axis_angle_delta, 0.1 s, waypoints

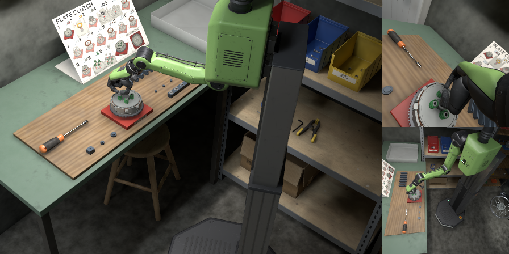R 504 -215 966, 0 0 -100, 99 -17 0, 1, tips 17 34 106, 19 56 108, 7 44 68, -10 42 60. Base. Camera -66 1304 2317, 13 -71 -69, -98 -21 4

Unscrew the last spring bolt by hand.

position: 0.0 0.0 0.2; rotation: 0.00 -0.98 -0.19 0.5; gripper: 0.0; thumb: 0.0 -0.1 0.0; index: 0.0 0.1 0.0; middle: 0.0 0.0 0.1; ring: 0.0 0.0 0.0
base: 0.0 0.0 0.0
